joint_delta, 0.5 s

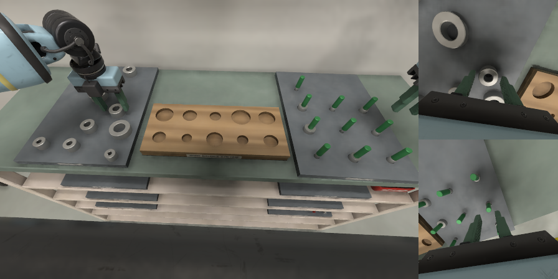R joints 96 64 -52 89 80 -108 32, 513 -464 122, 1 0 -100, -20 -98 0, 30. L joints 116 49 -92 90 -90 87 -136, 555 305 48, 0 0 -100, 4 -100 0, 55. Torso joints 405. Base. Head 3 56. Camera 185 3 438, 56 2 -83, 4 -100 0

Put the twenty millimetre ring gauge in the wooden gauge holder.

L494500498499495493500500 B500500500
